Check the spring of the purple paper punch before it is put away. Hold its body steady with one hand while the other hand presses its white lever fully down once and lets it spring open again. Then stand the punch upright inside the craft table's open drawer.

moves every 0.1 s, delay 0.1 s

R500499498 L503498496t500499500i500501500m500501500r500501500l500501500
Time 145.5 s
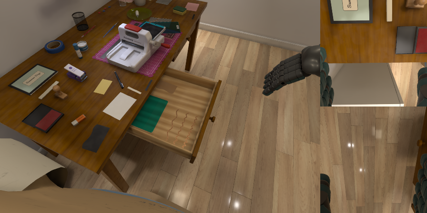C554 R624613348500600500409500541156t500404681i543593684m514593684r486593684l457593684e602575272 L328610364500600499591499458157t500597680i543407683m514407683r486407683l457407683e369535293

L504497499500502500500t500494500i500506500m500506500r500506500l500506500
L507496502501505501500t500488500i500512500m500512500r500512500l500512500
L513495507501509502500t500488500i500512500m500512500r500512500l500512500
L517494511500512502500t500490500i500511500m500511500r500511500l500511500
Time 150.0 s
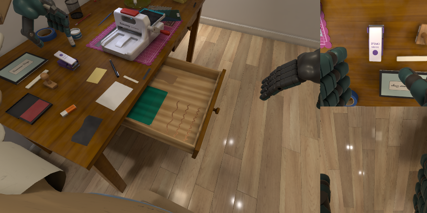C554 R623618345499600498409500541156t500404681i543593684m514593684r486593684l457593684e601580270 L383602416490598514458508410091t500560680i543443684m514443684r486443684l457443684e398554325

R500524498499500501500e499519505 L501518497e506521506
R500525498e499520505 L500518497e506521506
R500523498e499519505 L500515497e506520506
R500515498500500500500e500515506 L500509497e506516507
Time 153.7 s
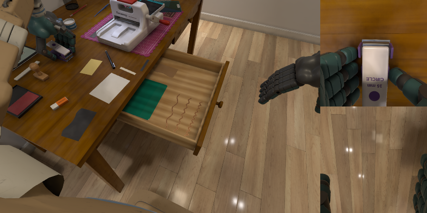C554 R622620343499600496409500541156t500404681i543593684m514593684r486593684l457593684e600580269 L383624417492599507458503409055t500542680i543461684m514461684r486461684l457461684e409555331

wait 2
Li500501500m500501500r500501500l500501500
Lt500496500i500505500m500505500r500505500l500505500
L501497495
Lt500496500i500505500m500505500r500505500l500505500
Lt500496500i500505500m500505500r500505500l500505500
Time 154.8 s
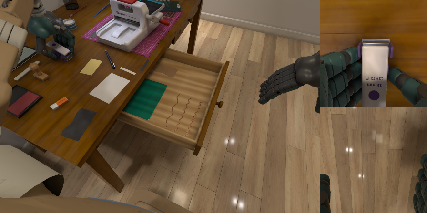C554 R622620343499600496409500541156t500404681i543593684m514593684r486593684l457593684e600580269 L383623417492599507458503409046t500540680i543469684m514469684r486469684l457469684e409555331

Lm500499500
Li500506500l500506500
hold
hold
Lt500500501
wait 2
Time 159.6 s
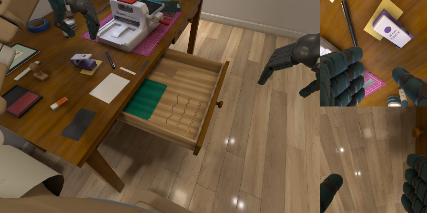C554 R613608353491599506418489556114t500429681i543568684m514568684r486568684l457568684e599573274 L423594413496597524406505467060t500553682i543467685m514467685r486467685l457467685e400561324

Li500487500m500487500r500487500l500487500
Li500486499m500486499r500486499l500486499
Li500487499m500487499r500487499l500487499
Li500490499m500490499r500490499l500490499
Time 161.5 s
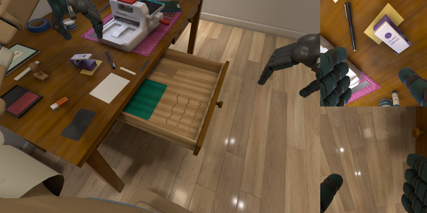C554 R613608353491599506418489556114t500429681i543568684m514568684r486568684l457568684e599573274 L423595409495598522412506452091t500560681i543443684m514443684r486443684l457443684e399562323

L500504487498482497500
L499504486498482497500
L499505486497482497500
L499504487497482497500
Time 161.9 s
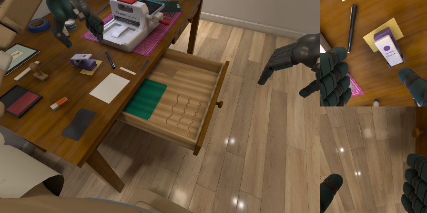C554 R613608353491599506418489556114t500429681i543568684m514568684r486568684l457568684e599573274 L422598404493598517429507430091t500560681i543443684m514443684r486443684l457443684e398563321

L499505486498482497500
L499505486498482497500
L499504488498484498500
L500502490498487498500
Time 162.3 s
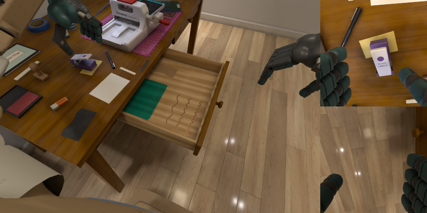C554 R613608353491599506418489556114t500429681i543568684m514568684r486568684l457568684e599573274 L422601399493599511452507413091t500560681i543443684m514443684r486443684l457443684e396564319

L500501492499491498500
L499500494499494499500
hold
L500498498500499500500
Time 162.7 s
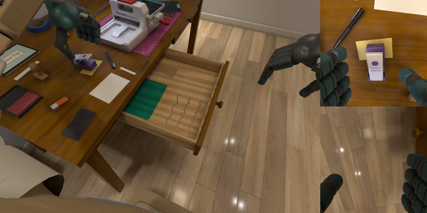C554 R613608353491599506418489556114t500429681i543568684m514568684r486568684l457568684e599573274 L422602396494599509463506407091t500560681i543443684m514443684r486443684l457443684e395564319

hold
hold
L501506498498499500500t500497500i500504500m500504500r500504500l500504500
L502515499497499499500t500496500i500505500m500505500r500505500l500505500
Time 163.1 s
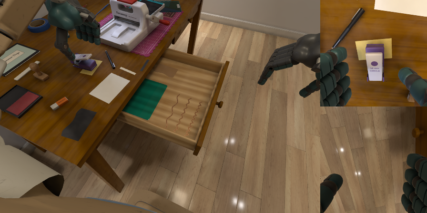C554 R613608353491599506418489556114t500429681i543568684m514568684r486568684l457568684e599573274 L422602396494599508464506407091t500560681i543443684m514443684r486443684l457443684e396565319

L503523501496499499500
L502526500496499499500t500500499i500500499m500500499r500500499l500500499
L502525499t500492500i500503500m500503500r500503500l500503500
L501521498t500498500i500501500m500501500r500501500l500501500
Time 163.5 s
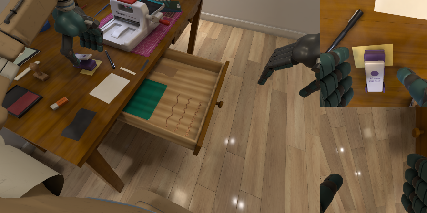C554 R613608353491599506418489556114t500429681i543568684m514568684r486568684l457568684e599573274 L423614397495600502465500406085t500557680i543447683m514447683r486447683l457447683e400571319

L500514498t500494500i500503500m500503500r500503500l500503500
L500508498500500500500t500500499i500501500m500501500r500501500l500501500
L500503499t500501500
Lt500501500
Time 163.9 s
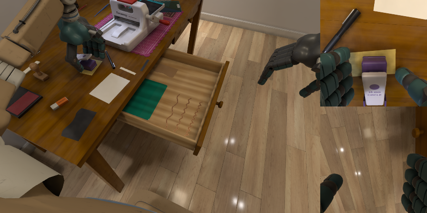C554 R613608353491599506418489556114t500429681i543568684m514568684r486568684l457568684e599573274 L423620397495600501465500406079t500553680i543449683m514449683r486449683l457449683e401573319

hold
hold
L500499498t500494500i500506500m500506500r500506500l500506500
L500501498t500489500i500511500m500511500r500511500l500511500
L500502498t500496500i500501500m500501500r500501500l500501500
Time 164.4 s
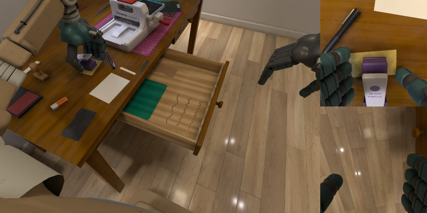C554 R613608353491599506418489556114t500429681i543568684m514568684r486568684l457568684e599573274 L423621397495600502465500406075t500552680i543452684m514452684r486452684l457452684e401574318

L500503498t500485498i500505499m500505499r500505499l500505499
L500503498t500497500i500504500m500504500r500504500l500504500
L501503498t500495500
L501503499t500497500i500501500m500501500r500501500l500501500
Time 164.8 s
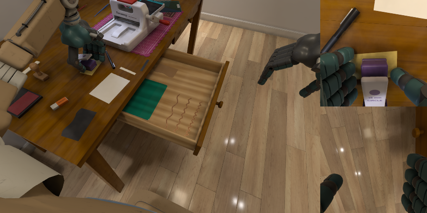C554 R613608353491599506418489556114t500429681i543568684m514568684r486568684l457568684e599573274 L423623397495600502465500406060t500543680i543458683m514458683r486458683l457458683e401575318

L500503499t500485497i500505499m500505499r500505499l500505499
L500503498t500500501i500502500m500502500r500502500l500502500
L500498498
L500497497
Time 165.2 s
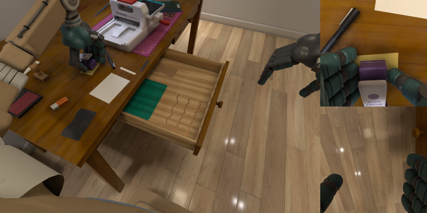C554 R613608353491599506418489556114t500429681i543568684m514568684r486568684l457568684e599573274 L423624397496600502465501406051t500538679i543461683m514461683r486461683l457461683e401575318

hold
Lt500502500
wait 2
Lt500495499i500504500m500504500r500504500l500504500
Lt500495500i500505500m500505500r500505500l500505500
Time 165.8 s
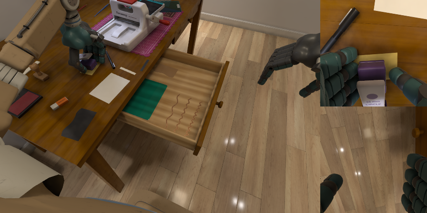C554 R613608353491599506418489556114t500429681i543568684m514568684r486568684l457568684e599573274 L423624397495600502465500406055t500542681i543461683m514461683r486461683l457461683e401575318

L500497499t500495500
Lt500495500i500505500m500499500r500505500l500505500
Lt500495500i500505500r500505500l500505500
Lt500499500
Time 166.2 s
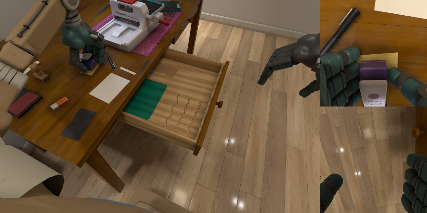C554 R613608353491599506418489556114t500429681i543568684m514568684r486568684l457568684e599573274 L423624397495600502465500406045t500537680i543466683m514466683r486466683l457466683e402575318

Lt500501500i500505500r500499500l500505500
Lr500499500
Li500505500l500505500
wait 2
Lr500499500
Li500501500l500501500
Lt500490498i500504499m500504499r500504499l500504499
Lt500478494i500509498m500509498r500509498l500509498
Lt500468488i500514496m500514496r500514496l500514496
Lm500514496r500514496
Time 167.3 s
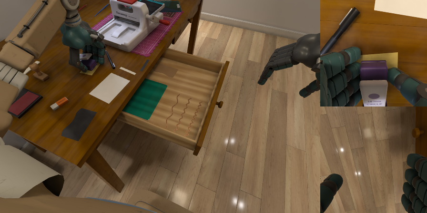C554 R613608353491599506418489556114t500429681i543568684m514568684r486568684l457568684e599573274 L423624397495600502465500406042t500535680i543468683m514467683r486468683l457468683e402575318

Lt500470489i500514496m500515496r500515496l500515496
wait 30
Lt500472490m500516496r500516496
hold
hold
hold
hold
hold
hold
hold
hold
hold
hold
hold
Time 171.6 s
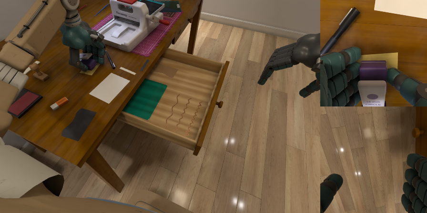C554 R613608353491599506418489556114t500429681i543568684m514568684r486568684l457568684e599573274 L423624397495600502465500406041t500534679i543468683m514468683r486468683l457468683e402575318

hold
hold
hold
hold
hold
hold
hold
hold
hold
hold
hold
hold
hold
hold
hold
hold
hold
hold
hold
hold
hold
Lt500472491l500516496
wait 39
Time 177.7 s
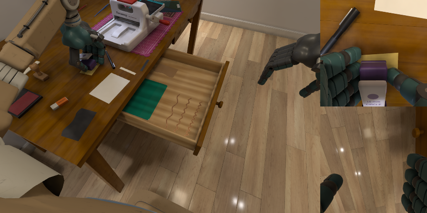C554 R613608353491599506418489556114t500429681i543568684m514568684r486568684l457568684e599573274 L423624397495600502465500406041t500535680i543468683m514468683r486468683l457468683e402575318

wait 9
Lt500472491l500516495
hold
hold
L501497498
R497497501502503501500 L502492497501501500500
R493494505503506502500 L505486496502502499500
R489492510504509503500 L509478497503503497500
R487490513506511504500 L514472498504505496500
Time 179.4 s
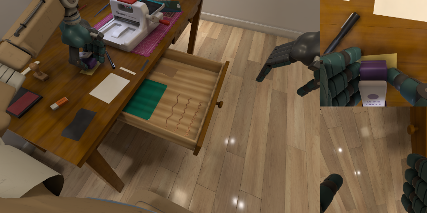C554 R611606356489599510423485562114t500429681i543568684m514568684r486568684l457568684e599573274 L425619396498600504463503407041t500535680i543468683m514468683r486468683l457468683e399573317

R484487516507514506500 L524467499504506495500
R482486517507515508500 L532465499504507495500
R481485517507515508500 L539467500504508494500
R480484516507515509500 L544471499504508494500
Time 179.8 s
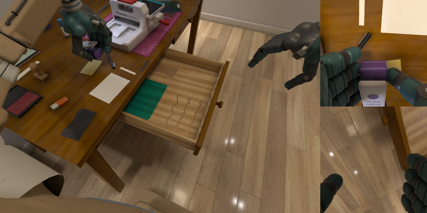C554 R603601364483596523440471575114t500429681i543568684m514568684r486568684l457568684e597573275 L438606397506599510453512412041t500535680i543468683m514468683r486468683l457468683e400569320

R479483516506515510500 L547475499504507494500
R479483516506514510500 L549479499503507493500
R479482515506514511500 L550483499502507493500
R479481514505514512500 L551485499502506493500
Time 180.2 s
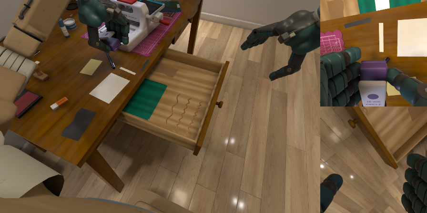C554 R593594372476590536464457583114t500429681i543568684m514568684r486568684l457568684e595573276 L460597397517598514446521419041t500535680i543468683m514468683r486468683l457468683e411571326

R479481513504513513500 L552489499502506493500
R478480513504513513500 L552492499502505494500
R477481512503512513500 L552494498501505494500
R477480511503512514500 L553496498501504494500
